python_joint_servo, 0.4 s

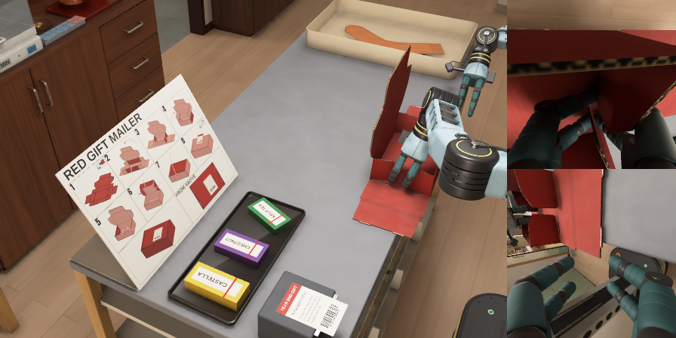R joints 83 86 -99 100 -39 70 -95, 401 -291 873, -2 79 -61, 1 -61 -79, 40, tips 18 -28 131, 19 29 131, -19 28 131, -19 -29 131. L joints 94 24 -101 100 -103 89 167, 481 89 856, 21 22 -95, -3 98 22, 0, tips 18 15 128, 19 1 125, -19 -4 127, -19 10 132. Torso joints 618. Base. Camera 311 1177 1764, 37 -67 -64, -88 -47 -1
right.servo_j([1.443, 1.498, -1.733, 1.738, -0.674, 1.224, -1.665])
right.gripper.move(0.040)
right.move_thumb(0.018, -0.028, 0.131)
right.move_index(0.019, 0.029, 0.131)
right.move_middle(-0.019, 0.028, 0.131)
right.move_ring(-0.019, -0.029, 0.131)
left.servo_j([1.636, 0.426, -1.768, 1.741, -1.798, 1.556, 2.913])
left.gripper.move(0.000)
left.move_thumb(0.018, 0.015, 0.128)
left.move_index(0.019, 0.001, 0.125)
left.move_middle(-0.019, -0.004, 0.127)
left.move_ring(-0.019, 0.010, 0.132)
torso.move(0.618)
base.move(0.000, 0.000, 0.000)

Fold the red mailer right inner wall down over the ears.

right.servo_j([1.422, 1.450, -1.719, 1.868, -0.718, 1.081, -1.547])
right.move_thumb(0.018, -0.028, 0.132)
right.move_index(0.019, 0.028, 0.131)
left.servo_j([1.622, 0.432, -1.781, 1.743, -1.820, 1.532, 2.914])
left.move_thumb(0.019, 0.006, 0.126)
left.move_index(0.019, 0.010, 0.120)
left.move_middle(-0.019, 0.011, 0.120)
left.move_ring(-0.019, -0.016, 0.118)
